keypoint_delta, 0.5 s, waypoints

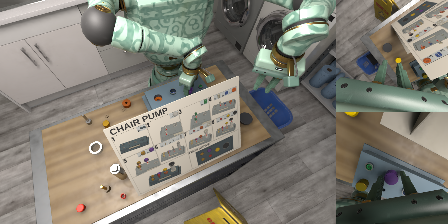R 71 646 469, 0 100 0, -47 0 -88, 42. L 279 473 345, -1 100 0, -93 -1 36, 24. Base. Camera 729, -3 87 49, 100 3 0

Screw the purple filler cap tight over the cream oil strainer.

R500501501434500494566499505 B500500500
